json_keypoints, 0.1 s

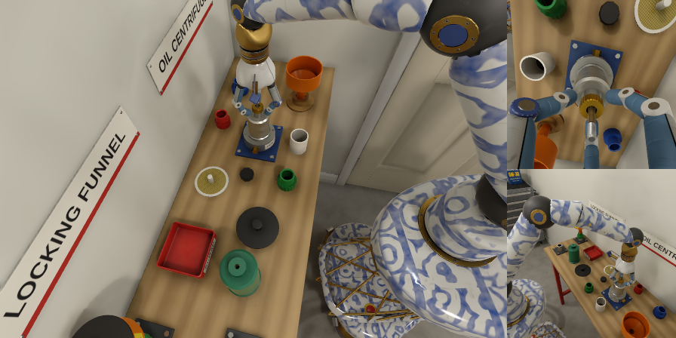R 472 -321 151, 0 0 -100, 83 -55 0, 41, tips 0 -29 147, 25 14 146, -24 14 147. Base. Camera 474 164 665, 3 -51 -86, -100 4 -6
{"arm": {"points": [471.5, -321.1, 271.0, 446.2, -304.3, 150.9, 497.1, -338.1, 151.0], "thumb": [0.0, -28.6, 146.8], "index": [24.8, 14.0, 146.3], "middle": [-24.5, 14.5, 146.9]}, "base": [0.0, 0.0, 0.000]}

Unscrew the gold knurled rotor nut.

{"arm": {"points": [471.8, -321.0, 271.6, 457.1, -294.5, 151.5, 486.4, -347.8, 151.6], "thumb": [0.0, -28.0, 146.3], "index": [24.5, 13.7, 146.2], "middle": [-24.3, 14.5, 146.9]}}
